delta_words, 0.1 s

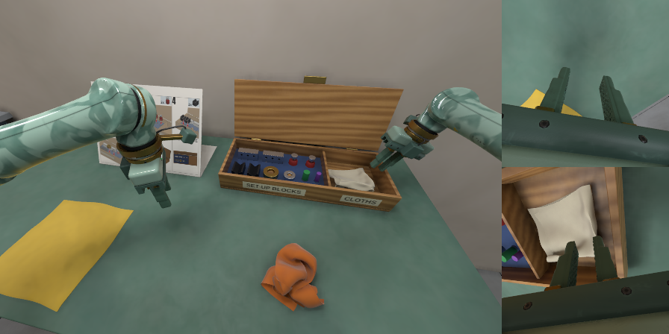R 407 390 426, -31 95 7, 93 32 -16, 21. L -199 334 265, -1 100 -1, 32 0 -95, 40. Base. Head 0 43. Camera 1343, 0 68 73, 100 0 0

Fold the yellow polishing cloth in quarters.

R right 4 up 25 near 2 tipaway 0 open 24 L right 0 E500500
